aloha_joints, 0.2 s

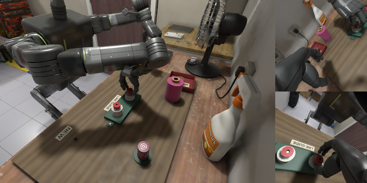R joints 113 19 -99 61 136 -110 -116, 509 -112 77, 0 1 -100, -96 30 0, 38, tips 15 21 124, 24 73 126, 6 73 125, -10 40 66, -22 39 59. L joints 108 51 -70 118 82 -83 42, 479 150 147, 0 0 -100, -90 43 0, 57, tips 15 -10 124, 24 -83 125, 6 -83 125, -10 -40 66, -21 -39 59. Torso joints 175. Base. Camera 742 -508 459, -34 68 -65, 89 46 2
[1.886, 0.892, -1.223, 2.055, 1.429, -1.452, 0.735, 0.60, 0.015, -0.010, 0.124, 0.024, -0.083, 0.125, 0.006, -0.083, 0.125, -0.010, -0.040, 0.066, -0.021, -0.039, 0.059, 1.968, 0.336, -1.735, 1.059, 2.374, -1.913, -2.025, 0.39, 0.015, 0.021, 0.124, 0.024, 0.073, 0.126, 0.006, 0.073, 0.125, -0.010, 0.040, 0.066, -0.022, 0.039, 0.059, 0.175, 0.000, 0.000, 0.000]

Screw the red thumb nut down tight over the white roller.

[1.886, 0.892, -1.223, 2.055, 1.429, -1.452, 0.735, 0.60, 0.015, -0.010, 0.124, 0.024, -0.083, 0.125, 0.006, -0.083, 0.125, -0.010, -0.040, 0.065, -0.021, -0.039, 0.059, 1.967, 0.336, -1.735, 1.059, 2.373, -1.912, -2.025, 0.37, 0.015, 0.023, 0.124, 0.024, 0.070, 0.125, 0.006, 0.071, 0.125, -0.010, 0.040, 0.066, -0.021, 0.039, 0.059, 0.175, 0.000, 0.000, 0.000]
